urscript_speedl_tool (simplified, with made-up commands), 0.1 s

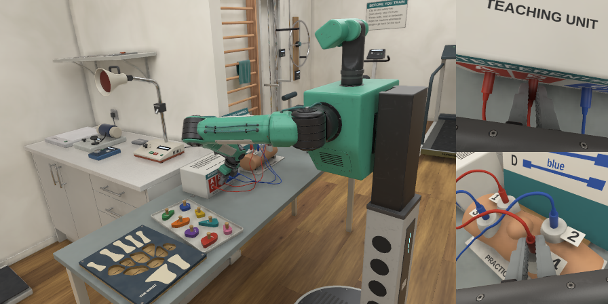R 207 619 1856, -86 49 -9, -11 0 99, 11. L -80 686 1477, -38 87 31, 62 0 78, 11. Base. Camera 747, -3 34 94, 100 8 0

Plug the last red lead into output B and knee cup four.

right: speedl(in_tool([0.000, 0.000, 0.000, 0.00, 0.00, 0.00]), a=5)
right: rq_move(255)
left: speedl(in_tool([0.000, 0.000, 0.000, 0.00, 0.00, 0.00]), a=5)
left: rq_move(255)
set_base([0.000, 0.000, 0.00])
